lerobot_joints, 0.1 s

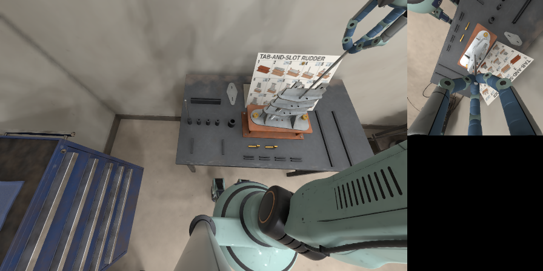R joints 24 2 82 3 88 -24, 391 -155 1262, 0 1 -100, 100 1 0, 2, tips 0 -7 146, 9 5 146, -8 5 146. Torso joints 276. Base. Camera 29 213 1500, 37 2 -93, 5 -100 0
{"j1.pos": 23.6, "j2.pos": 2.1, "j3.pos": 82.3, "j4.pos": 3.5, "j5.pos": 88.5, "j6.pos": -24.0, "grip.pos": 1, "thumb_x.pos": 0.0, "thumb_y.pos": -7.2, "thumb_z.pos": 145.7, "index_x.pos": 8.5, "index_y.pos": 4.8, "index_z.pos": 145.9, "middle_x.pos": -8.1, "middle_y.pos": 4.6, "middle_z.pos": 145.6, "t1.pos": 276.3, "forward.pos": 0.0, "left.pos": 0.0, "turn_left.pos": 0.0}

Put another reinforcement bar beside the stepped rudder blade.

{"j1.pos": 23.8, "j2.pos": 2.2, "j3.pos": 83.3, "j4.pos": 3.5, "j5.pos": 87.3, "j6.pos": -24.3, "grip.pos": 8, "thumb_x.pos": 0.0, "thumb_y.pos": 9.8, "thumb_z.pos": 135.2, "index_x.pos": -14.2, "index_y.pos": -8.0, "index_z.pos": 129.3, "middle_x.pos": 13.8, "middle_y.pos": -6.6, "middle_z.pos": 129.5, "t1.pos": 276.3, "forward.pos": 0.0, "left.pos": 0.1, "turn_left.pos": 0.0}
